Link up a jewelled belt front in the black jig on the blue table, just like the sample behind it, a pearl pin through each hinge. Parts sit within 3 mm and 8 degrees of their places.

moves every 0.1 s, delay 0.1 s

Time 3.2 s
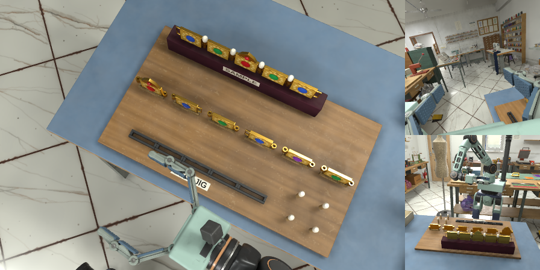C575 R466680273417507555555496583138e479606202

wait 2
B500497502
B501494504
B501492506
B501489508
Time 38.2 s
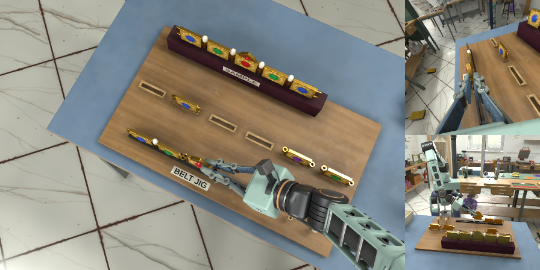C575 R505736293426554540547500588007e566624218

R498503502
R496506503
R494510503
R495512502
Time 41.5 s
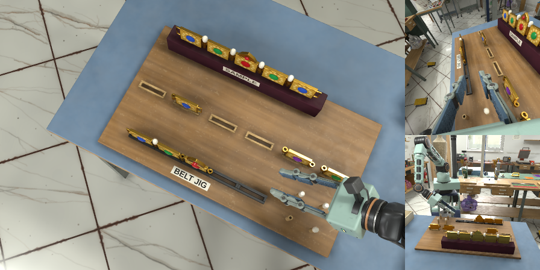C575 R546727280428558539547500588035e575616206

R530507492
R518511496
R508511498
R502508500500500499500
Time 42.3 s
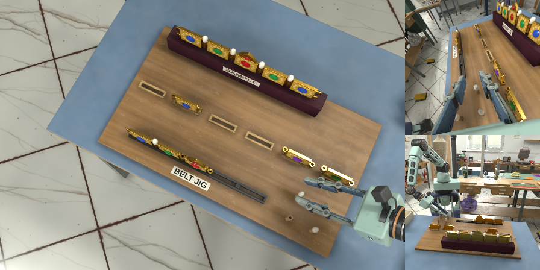C575 R558732277429559538547500588035e581620205

R500504500500500500496
R500509500500500500493
R500515500
R500518500
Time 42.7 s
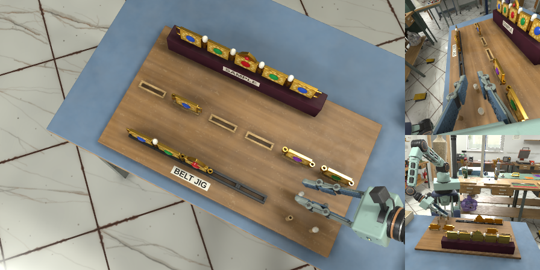C575 R558734277429559538547500588028e581621206

R500516500
R500511501
hold
R500501500
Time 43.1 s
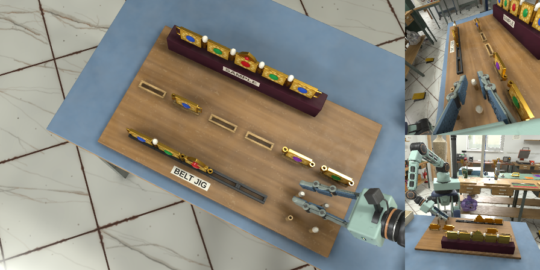C575 R558741277429559538547500588028e584626208

R500500500500500500472
hold
R500500500
hold
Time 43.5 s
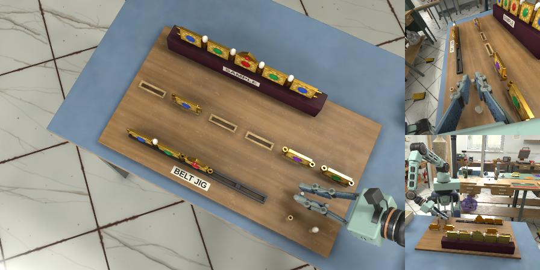C575 R558741277429559538547500588012e584626208

hold
hold
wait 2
R500496500
R500490500
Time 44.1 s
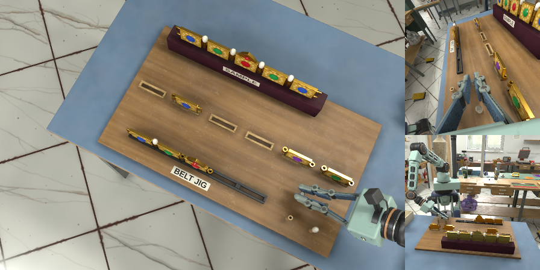C575 R558741277429559538547500588011e584626208

R500483500
R499479501
R496480505
R491484510
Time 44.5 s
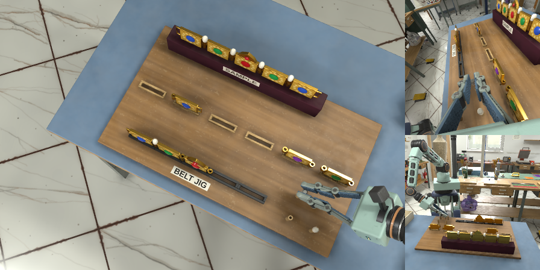C575 R558733278429559538548500588011e582621206

R480489517
R469493521
R461494522
R457495521
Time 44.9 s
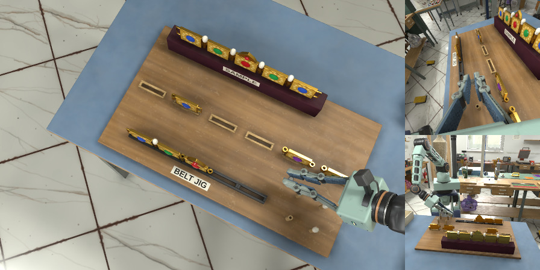C575 R547728286429559538547500588011e576619208

R455496519
R454496518
R453497516
R453498515
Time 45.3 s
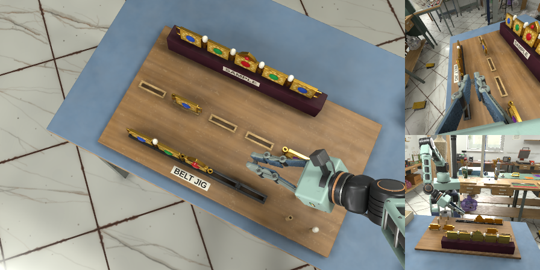C575 R527727294429559538547500588011e568617212

R452498513
R453498512
R453499509
R454500507
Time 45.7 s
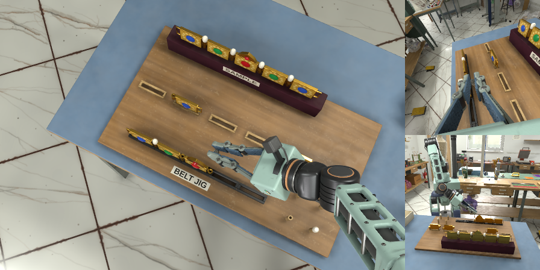C575 R506726300429559538547500588011e560617216

R461502503
R469503500
R483505498
R493506497
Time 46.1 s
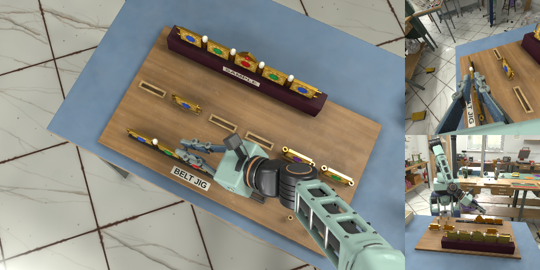C575 R490727301429559538547500588011e553618219

R498504498
R500502500
hold
hold
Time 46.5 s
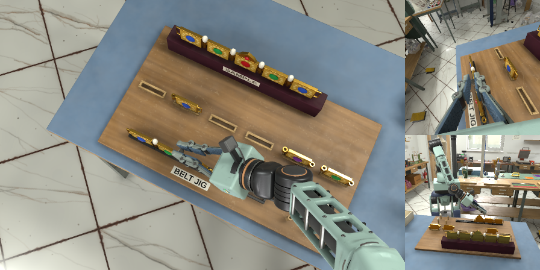C575 R489729301429559538547500588011e553619220

R500505500
R500509500
R500511500
R501510500
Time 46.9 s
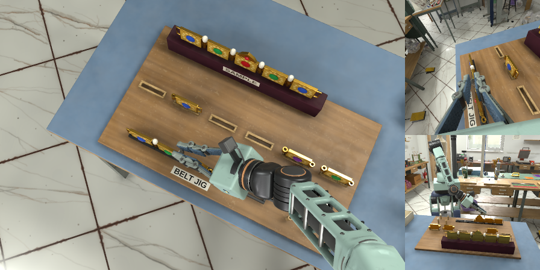C575 R489731301429559538547500588011e554621221

R500510500
R500510501
R500510501
R500509500
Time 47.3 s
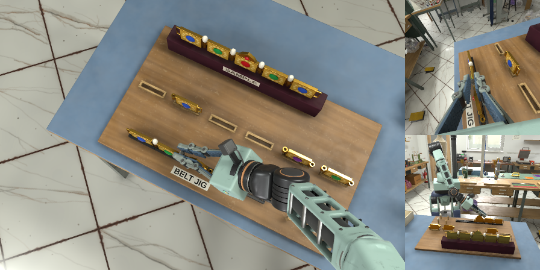C575 R489736301429559538547500588011e555624223

R500508500
R500508500
hold
hold
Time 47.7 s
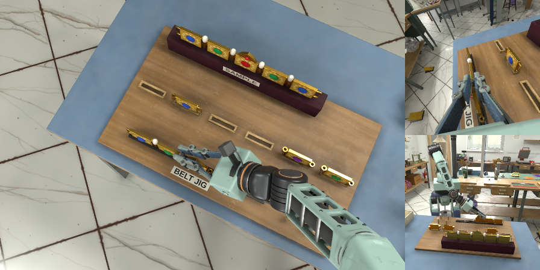C575 R489739301428558538547500588011e556627225

hold
hold
R500501500500500500524
hold
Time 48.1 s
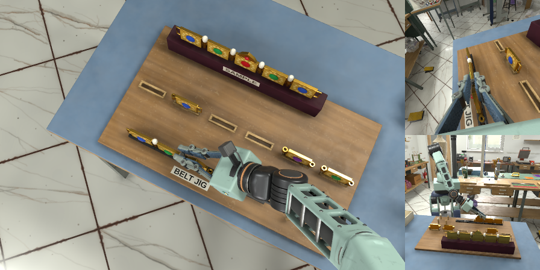C575 R489739301429559538547500588011e556627225

hold
hold
hold
hold
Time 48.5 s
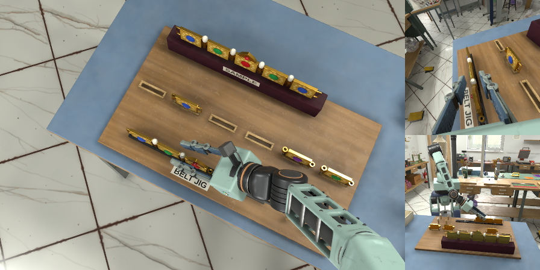C575 R489739301429559538547500588035e556627225

R500497500
R500493500
R501486500
R503478499
R512475498499500499500
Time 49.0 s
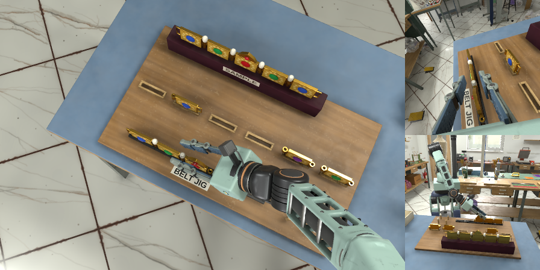C575 R489736301429559538547500588035e555625223

R525477496498500497500
R537483494498499496500
R544489493498499495500
R548494493497500494500
